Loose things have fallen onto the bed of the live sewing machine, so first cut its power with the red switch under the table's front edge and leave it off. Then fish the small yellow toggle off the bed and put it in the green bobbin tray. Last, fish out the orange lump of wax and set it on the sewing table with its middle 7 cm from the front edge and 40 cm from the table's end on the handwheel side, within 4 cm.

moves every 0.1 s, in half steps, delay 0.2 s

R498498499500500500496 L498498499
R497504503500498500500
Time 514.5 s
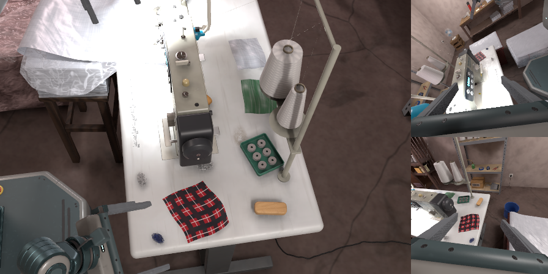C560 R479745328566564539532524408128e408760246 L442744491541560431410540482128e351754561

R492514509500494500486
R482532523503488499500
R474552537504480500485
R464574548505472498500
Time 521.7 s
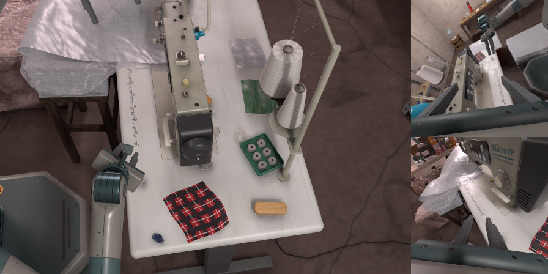C560 R453794412504570571581540456037e443789296 L442744491540560431410539481128e351754561

R529468606476540501500
R529482606477540497500
R529494601481540494500
R532508598483542488500
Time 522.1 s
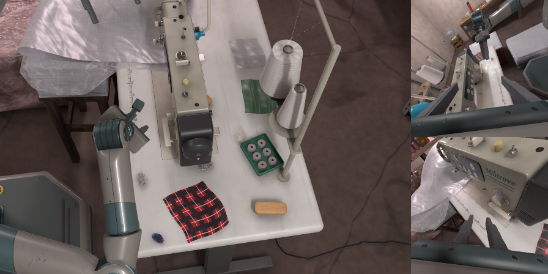C560 R459787431516580557567534434037e455775324 L442744491540560431410539482128e351754561

R532518594485542485500
R534528588486540481500
R534536584487538479497
R534544578486538477500
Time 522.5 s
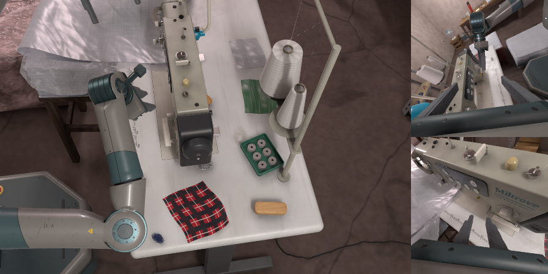C560 R465789449534584542549522416037e457767349 L442744491540560431410539482128e351754561

R534550573487536475500e475480615
R536554569489536474500e472466606
R538556564492534473500e469466600
R537554555495532472500e465464598
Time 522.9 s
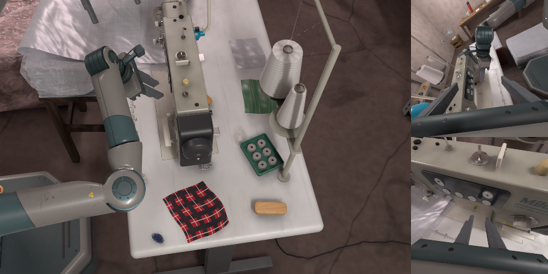C560 R472797464553582524530508405034e453762369 L442744491540560431410539482128e351754561

R533550545497526472500e465484583
R526536531499518478500e471498564
R516524518500512485500
R508516506499506491500
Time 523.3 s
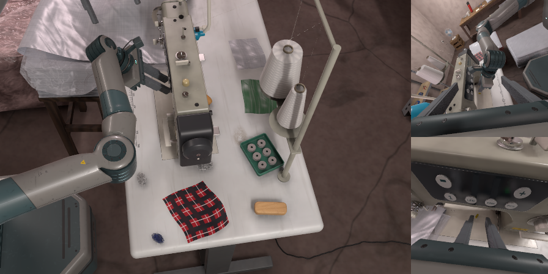C560 R478806474569572509513501401034e447758385 L442744491540560431410539481128e351754561

R504508502
hold
hold
hold
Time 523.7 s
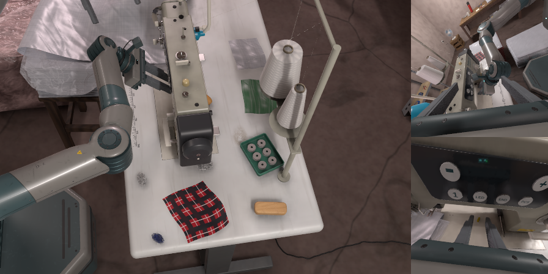C560 R480809475573568506508500400034e445759388 L442744491540560431410539482128e351754561

hold
hold
hold
R500498496
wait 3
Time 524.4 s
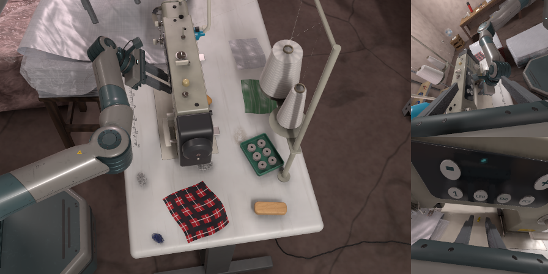C560 R480809475573568506509500400034e445759387 L442744491540560431410539481128e351754561

R503506499500502500497
R512514498501504503493
R524530499501506503500
R533542499500506504500
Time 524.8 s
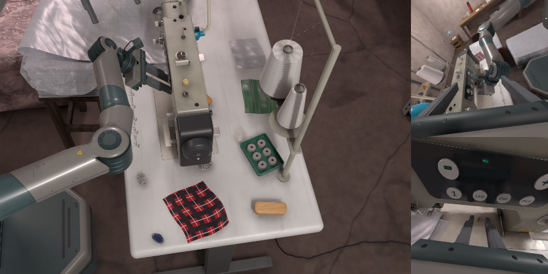C560 R481810475573568505508500400027e445760388 L442744491540560431410540481128e351754561

R535546500500506504500
R530538500
R522528500
R513520499500502500497
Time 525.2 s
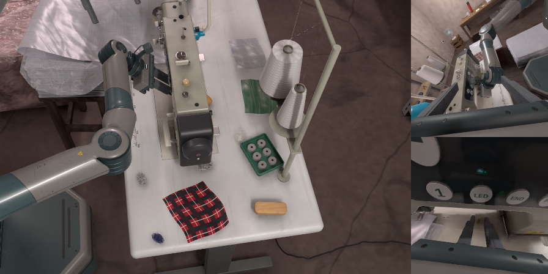C560 R486817476571570503504500400027e444763389 L442744491540560431410539481128e351754561

R507510499500500500497
R503506497
hold
hold
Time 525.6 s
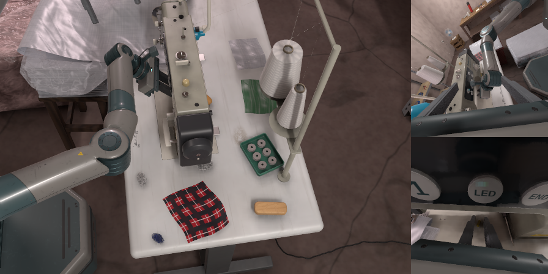C560 R489821476571571502504500400024e444766389 L442744491540560431410540482128e351754561

hold
R498498499500500500476
hold
hold
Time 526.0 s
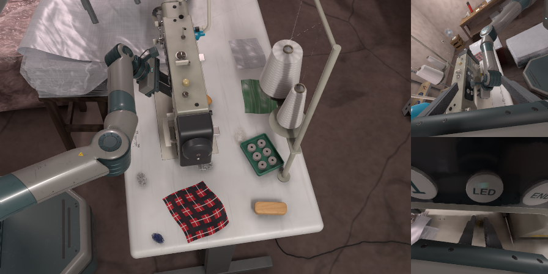C560 R489821476571571502504500400007e444766389 L442744491540560431410539482128e351754561

hold
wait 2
R493488495
R487480490502498501500
R479470478502494501500
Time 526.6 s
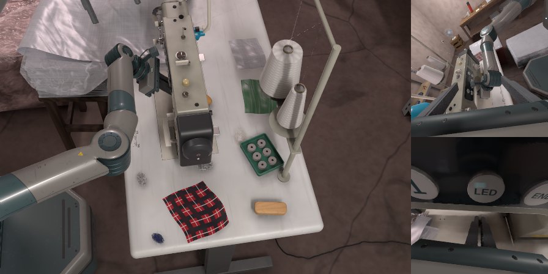C560 R489821476571571502504499400007e444766389 L442744491540560431410539481128e351754561

R470470463501488503500
R462474447498482504500
R455480433498476506500
R448486419499474506500
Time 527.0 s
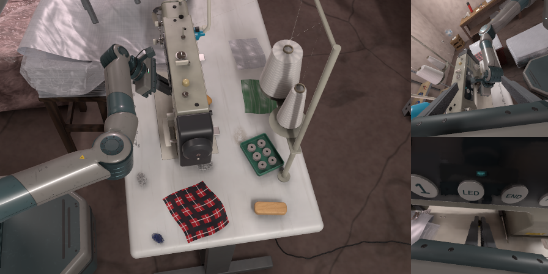C560 R486817473570571505507500400007e447764384 L442744491540560431410539481128e351754561

R442488412501472507500
R440488411501474507500
R442488417501478507500
R454488435501486507500
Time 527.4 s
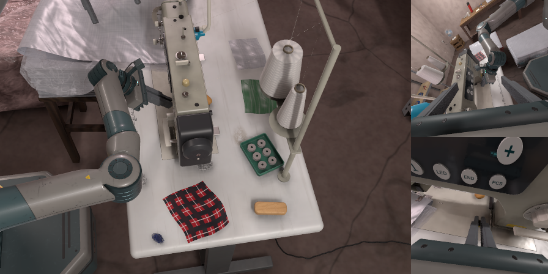C560 R476814458566573518525501403007e455762362 L442744491540560431410540481128e351754561

R468490454502492505500
R482494477
R491498490
hold
